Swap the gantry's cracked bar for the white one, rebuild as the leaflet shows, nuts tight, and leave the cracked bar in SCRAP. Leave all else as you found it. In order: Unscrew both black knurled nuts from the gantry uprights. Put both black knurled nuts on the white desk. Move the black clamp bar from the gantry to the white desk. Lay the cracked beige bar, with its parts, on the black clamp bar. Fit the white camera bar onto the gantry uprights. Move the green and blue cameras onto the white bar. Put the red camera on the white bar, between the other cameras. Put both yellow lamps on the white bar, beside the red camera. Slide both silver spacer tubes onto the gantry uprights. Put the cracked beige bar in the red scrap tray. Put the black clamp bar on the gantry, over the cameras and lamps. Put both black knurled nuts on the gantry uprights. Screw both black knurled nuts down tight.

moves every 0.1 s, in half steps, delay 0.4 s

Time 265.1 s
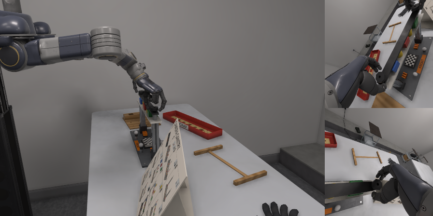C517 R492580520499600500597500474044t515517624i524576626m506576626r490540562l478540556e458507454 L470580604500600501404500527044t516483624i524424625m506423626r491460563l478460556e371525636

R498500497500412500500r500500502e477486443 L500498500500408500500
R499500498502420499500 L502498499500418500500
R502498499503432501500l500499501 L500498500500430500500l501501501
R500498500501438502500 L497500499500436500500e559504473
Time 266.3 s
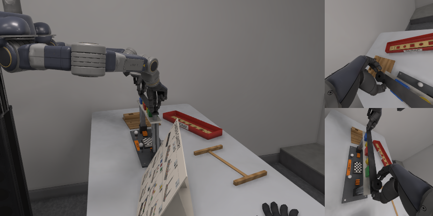C517 R492580520499600500527500596044t515517624i523576626m506576626r490540566l479539560e450517427 L470579604500600500473500404044t515483624i524424625m506423626r491460566l479461560e398526625

R499500498
Rt500505500i500494500m500494500 Lt500495500i500505500m500506499
R499500498500504500500 L497498499500504500500
R497498499500506500500t500505500i500494500m500494500 L497498499500506500500t500495500
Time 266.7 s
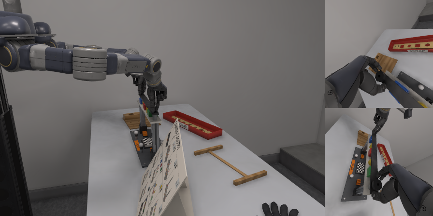C517 R491579520500600500519500598044t515517624i523576626m506576626r490540566l479539560e450519427 L470579604500600500481500402044t515483624i524424625m506423626r491460566l479461560e401527623

R497498499500506500500t500504500i500494500m500494500 L497498499500506500500t500495500i500504500m500505500
R497498499500504500500t500504500i500494500m500494500 Lt500496500i500504500
R499498498500504500500t500504500i500494500m500494500 L497498499500504500500t500495500i500504500m500499500
R499500498500506500500t500504499i500498499m500498499 L499498498500508500500t500495500i500504500
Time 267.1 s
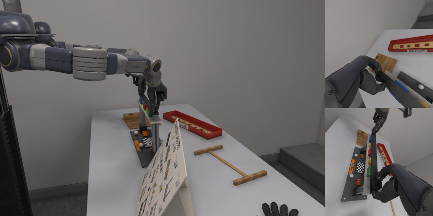C517 R492580520500600500520500598035t515521624i523571626m506571626r490540566l479539560e450519427 L470579604500600500479500402036t515479625i524428625m506428625r491460566l479461560e401526623

R498500497500510500500t501511497i499495498m500496497r500500498l500501498 L499498498500510500500t500499500i499500500m500501500
R498500497500518500500t502517495i499493497m500493496r500500497l501500497 L497500499500518500500t500493498i499503499m500505499r500500499l500500499
R497498499500532500500t503517496i499491498m499492497l501501497 L497500499500532500500t501487496i499506498m500508498r500500497l500500497
R497498499499546498500i499490498m499491497r500500497l501501497e501450502 L497498499499544498500t501482495i499509498m500509497l501500497
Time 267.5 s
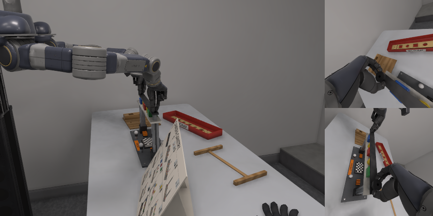C517 R492579520500600500524500597030t515523625i524567626m506567626r490540566l479539560e450519427 L470579604499600500476500403030t515475625i524431625m506430625r491460566l479461560e400526623

R497498499499556498500r500500497 L497498499499554498500r500500497
R497498499500560500500l500500498 L497498499502558499500r499500497l501499497
R496498498500564500500t502516496r500500497l500500498 L497498499500562500500e448494527
R497498499500570500500 L497498499500566500500t499484495r500500497
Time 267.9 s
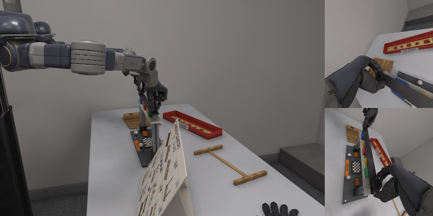C517 R492580520499600500541500591027t514525624i524567625m506567625r490540563l479539557e450515426 L470580604499600500458500409027t516474624i523432625m506431625r491460564l479461558e397526626

R499498498502574499500t503516496r500501497l500501498 L497498499500570500500r500499497l500500498e443492523
R499498498502578499500 L498498501499574498500
R499498498500582500500e523508564 L499498498499578498500i500507498r500499497l500500498e451486516
R499498498500584500500r499501499l500501498 L499498498500578500500e471478510
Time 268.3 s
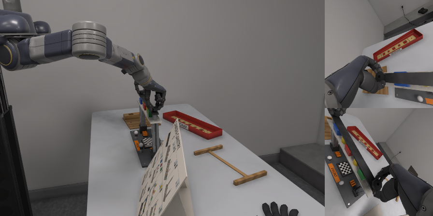C517 R491580520500600499577501564027t514525624i524567626m506567625r491540560l479540554e451504430 L470580604499600500423500437026t517474624i523433625m506432625r490460561l479460555e386524631

R499498498500580500500e519510576 L500498500500576500500
R499498498500576500500 L499498498499574498500t496484495m500507498r499499499l500499499
R499498498500574500500t507516496i498491497r500501499e511514572 L501498497501572497500
R498498497500572500500 L498498497502572499500t493484495
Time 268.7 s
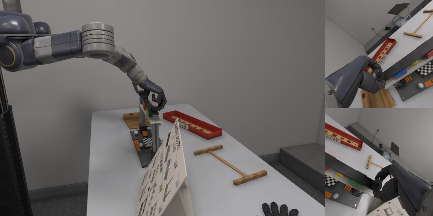C517 R492580520500600500599500510027t513525624i524567626m506567625r491541557l479541552e455505440 L470580604500600500401500487026t517474624i523433625m506432625r490459558l479460553e374522635

R497498495498558501500t510517496r500501499 L499498496500558500500r500499499l500499499
R497498495498538501500e500506533 L499498496500538500500
R497498495500520500500 L499498496500520500500t490483495m501505498r500499499
hold
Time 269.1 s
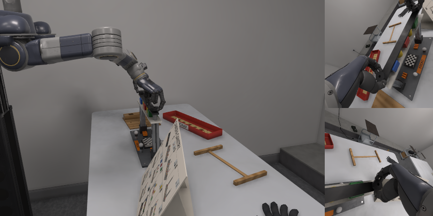C517 R492580521500600501590500455027t511525624i525566625m506568625r490542556l478542551e458507455 L470580605500600501408500540026t520474624i524433625m506433625r490458557l478459552e371523636

hold
R496498493500524500500
R497498495500546500500
R496498493498548501500t508516496m500489496
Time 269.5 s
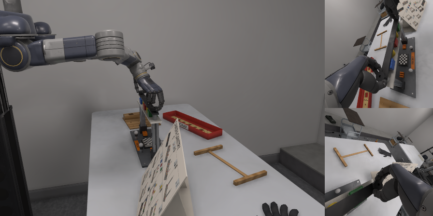C517 R492580521500600500576500435026t514526624i524565625m506569625r490543556l478542551e458509463 L470580605500600500420501560026t522474624i524433625m506434625r490457556l478458551e374528635

R494498494498540501500
R493498493500524500500e498502518
hold
Rt510516496m498487496
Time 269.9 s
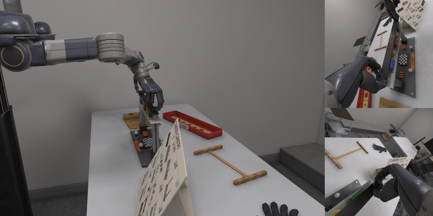C517 R492580521500600500561500421026t513526624i524565625m507569626r490543556l478542551e458511467 L470580605500600499420501560026t522474624i524433625m506434624r490457556l478458551e374528635

hold
Rt508512497i498495499m498490497 Lt493488497i500505499m501503499
Rt503504499i499498499m499496499 L499496496t496496499i500502500m500501500
R494496492t500499500i500501500m500501500 Lt500501500i500499500m500499500
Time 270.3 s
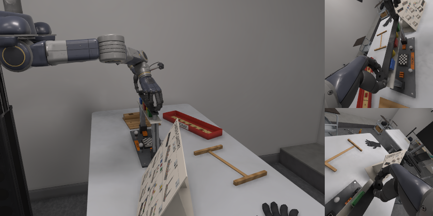C517 R492580521501600500550500414026t513526624i525564625m508570626r490543556l478542551e458512471 L470580605500600499420500560026t522475624i524433625m506434624r490457556l478458551e374528635

R494494492t500498500i500502500m501502500 L499494496t499502500i500498500m500498500
R496490493t500497500i500503500m501504500 L498490497t499502500i500496500m500496500
R497480495501494502500t500497500i500504500m500504500 L498478497502498499500t498503500i500495500m500495500
R495468496501486502500t501492500i499511500m499506500r500500503l500498504 L496466498502492499500t495507500i500492500m500491500r500500503l500501504
R490456492500478500500t502494500r500499504l500499503 L487456499501484502500t494506500r500501504l500501503e490470507
R480448484500472500500i499507500m499503499r500498507l501498506 L474448500501480502500m500495501r500502507l501502506e473460510
R462448472500466500500r500499504l500499503e494452444 L452450503500478500500t497501500m500498501r500501504l500501503e452460510
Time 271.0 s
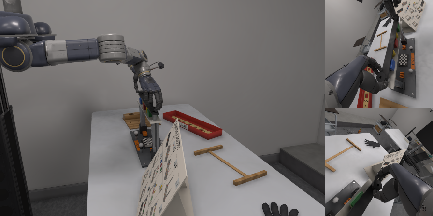C517 R492579520500600500549500413032t513523624i525567625m508572626r490543556l478542551e458512471 L470579605501600500420501560031t523478624i524432625m506432624r490457556l478458551e374528635

R446456462500464500500r500500504l500500502e487436437 L434456505500476500500t498500500i500499500r500500504e433466508
R445462460500468500500m499500500r500500502l500500502e485442441 L432462506500478500500r500500502l500500502e433472508
R452470464500474500500r500500502e486464447 L444468506500482500500r500500502e445476503
R466480474501480502500r500500502e489480462 L462480504498486501500r500500502
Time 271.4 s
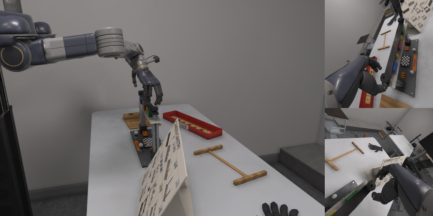C517 R490570519500600500562500422047t514516624i524578625m507578626r490541560l478540554e458506465 L468570605501600501414500552046t517484624i524423625m506423625r490459560l478460554e370522636

R480488484501488502500r500500502l500500502 L477488501498490501500r500500502l501500502
R492494491500494500500 L488494501
Rr500499501l501500501 Lr500501501
hold
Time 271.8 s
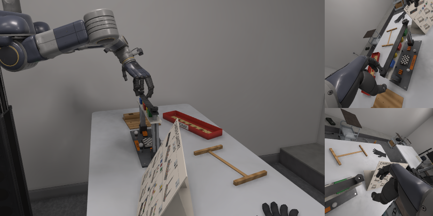C517 R479561511501600500579500439047t515516624i524578625m506578625r490541564l478540558e455494452 L454561607501600501407501537047t516484624i524422625m506422626r490459564l478461558e356515638

hold
hold
hold
R498498497 L498496497
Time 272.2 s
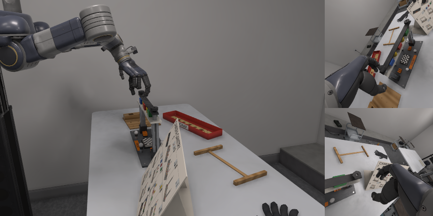C517 R477560509500600500583500444047t515516624i524578625m506578625r490541566l479539559e454493448 L451560607501600500406501533047t515484624i524422625m506422626r490459566l479461559e352514637

hold
hold
hold
hold
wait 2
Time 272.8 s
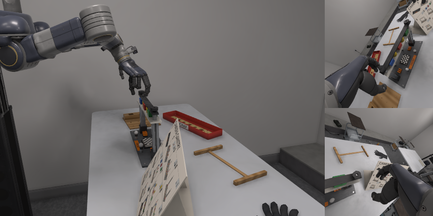C517 R476560509500600500583500444047t515516624i524578625m506578625r490540566l479539559e454492448 L451560607501600500406501533047t515484624i524422625m506422626r490460566l479461559e352514637

hold
hold
hold
hold
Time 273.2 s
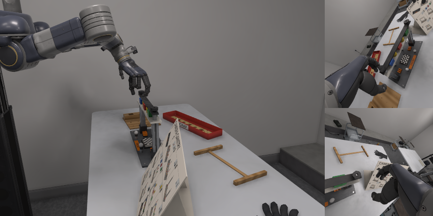C517 R476560509500600500583500444047t515516624i524578625m506578625r490540566l479539559e454492448 L451560607501600500406501533047t515484624i524422625m506422626r490460566l479461559e352514637

hold
hold
hold
hold
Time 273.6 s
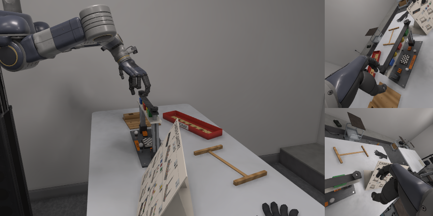C517 R476560509500600500583500444047t515516624i524578625m506578625r490540566l479539559e454492448 L451560607501600500406501533047t515484624i524422625m506422626r490460566l479461559e352514637

done
